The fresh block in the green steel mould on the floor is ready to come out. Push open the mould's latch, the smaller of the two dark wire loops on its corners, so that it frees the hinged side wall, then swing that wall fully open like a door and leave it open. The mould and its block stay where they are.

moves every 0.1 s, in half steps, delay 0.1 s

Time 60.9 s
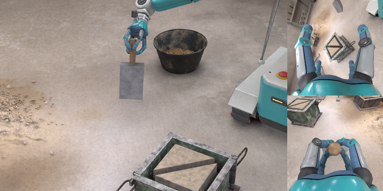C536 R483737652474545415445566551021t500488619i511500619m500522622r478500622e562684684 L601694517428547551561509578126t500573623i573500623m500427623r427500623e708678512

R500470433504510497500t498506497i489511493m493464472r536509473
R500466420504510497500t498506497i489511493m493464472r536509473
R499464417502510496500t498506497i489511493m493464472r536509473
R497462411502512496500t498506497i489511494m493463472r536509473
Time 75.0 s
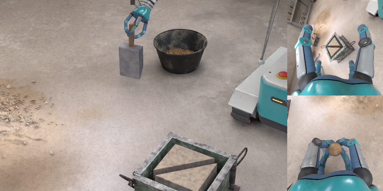C536 R481742695450561439478560577021t500488619i511500619m500522621r478500622e538647706 L601694517428547551561509578126t500573623i573500623m500427623r427500623e708678512

R500496500t498505497i490511494m492464474r536509474
Rt498505497i490511494m492464474r536509474
R498498499500500500500t498505497i490511494m492464474r536509474
R495504491506500496500t498505497i490511494m492464474r536509474
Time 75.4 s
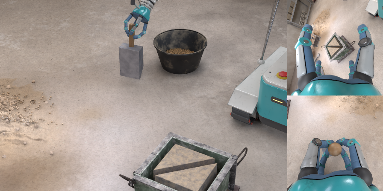C536 R481742695450561439478560577021t500488619i511500619m500522621r478500622e538647706 L601694517428547551561509578126t500573623i573500623m500427623r427500623e708678512

R493510483512500495500t498505497i490511494m492464474r536509474
R488512474515500492500t498505497i491511495m492464474r536509474
R484512465521498490500t498505497i491511495m492464474r536509474
R477508455526496488500t498505497i491511495m492464474r536509474
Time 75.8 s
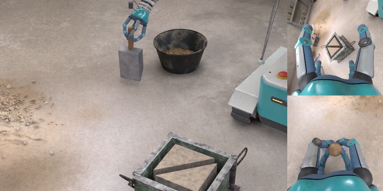C536 R479746690453569445481553583021t500488619i511500619m500522621r478500622e534643704 L601694517428547551561509578126t500573623i573500623m500427623r427500623e708678512

R477506448529494487500t498505497i491511494m492464473r536509474
R480504446530494488500t498505497i491511494m492464473r536509473e443464463
R483506445531492486500t498505498i491511495m492464474r536509474e439468452
R486510446531490486500t498505497i491511495m492464474r536509474e447478449
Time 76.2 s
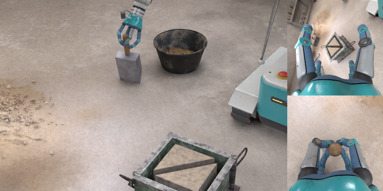C536 R474748679462584460481535592020t500489619i511500619m500522621r478500622e522636697 L601694517428547551561509579126t500573623i573500623m500427623r427500623e708678512

R490512448530488488500t498505498i491511495m492464474r536509474e451486445
R497516452529486490500t498505497i491511495m492464474r536509474e452494439
R500520451529484492500t498505498i491511495m492464474r536509474
R503522453530482493500t498505497i491511495m492464474r536509474
